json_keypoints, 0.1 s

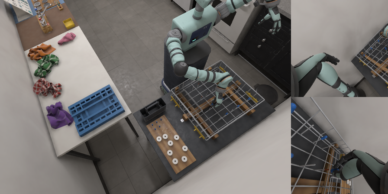R 574 -250 1018, -17 -30 -94, 87 -50 0, 3, tips 13 30 104, 20 45 105, 5 47 105. L 438 152 1366, 0 0 -100, -100 0 0, 81, tips 13 10 103, 18 -89 104, 3 -90 105. Base. Camera 773 -806 2101, -42 16 -89, 52 85 -10
{"right": {"points": [594.2, -213.9, 1130.7, 563.7, -244.4, 1018.2, 583.7, -256.0, 1018.2], "thumb": [13.1, 30.1, 104.5], "index": [20.5, 44.9, 105.1], "middle": [5.4, 46.6, 105.5]}, "left": {"points": [437.4, 151.6, 1485.8, 387.3, 151.7, 1365.8, 487.9, 151.8, 1365.9], "thumb": [12.7, 10.3, 103.3], "index": [17.8, -89.0, 104.3], "middle": [3.4, -89.5, 105.2]}, "base": [0.0, 0.0, 0.000]}

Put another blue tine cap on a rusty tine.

{"right": {"points": [595.1, -213.1, 1131.0, 565.9, -244.2, 1018.4, 583.2, -254.2, 1018.4], "thumb": [13.3, 33.7, 103.6], "index": [20.0, 43.3, 104.5], "middle": [5.2, 44.4, 104.6]}, "left": {"points": [437.2, 151.5, 1485.9, 387.1, 151.6, 1365.9, 487.7, 151.7, 1366.0]}, "base": [0.1, 0.0, 0.000]}
